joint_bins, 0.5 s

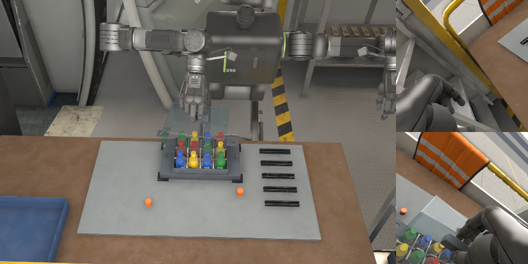R joints 135 44 -93 114 -95 89 -106, 472 -157 242, 5 0 -100, 99 -9 5, 12, tips 16 31 126, 21 58 126, 3 57 126, -10 40 66, -21 39 59. L joints 139 91 -94 115 89 -87 24, 402 432 211, 6 0 -100, -100 1 -6, 20, tips 15 -22 124, 15 -72 126, 7 -43 74, -10 -40 66, -21 -39 59. Torso joints 204. Base. Camera 1336 -132 1087, -69 -2 -73, -3 100 0

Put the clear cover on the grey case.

123 130 129 134 126 121 122 0 128 128 128 128 128 128 128 128 128 128 128 128 128 128 128 128 128 128 128 128 128 128 54 128 128 128 128 128 128 128 128 128 128 128 128 128 128 128 128 128 128 128
